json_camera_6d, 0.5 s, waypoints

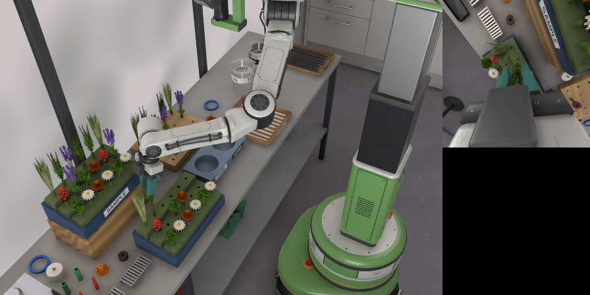R -240 132 1585, -13 80 59, -63 -52 58, 28. Base. Camera 2192, -5 -71 -70
{"arm": {"position": [-0.240, 0.132, 1.585], "rotation": [-0.768, 0.297, -0.568, -0.628, -0.522, 0.576], "gripper": 0.028}, "base": [0.000, 0.000, 0.000]}

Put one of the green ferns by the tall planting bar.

{"arm": {"position": [-0.240, 0.141, 1.593], "rotation": [-0.768, 0.299, -0.566, -0.628, -0.525, 0.575], "gripper": 0.026}, "base": [0.000, 0.000, 0.000]}
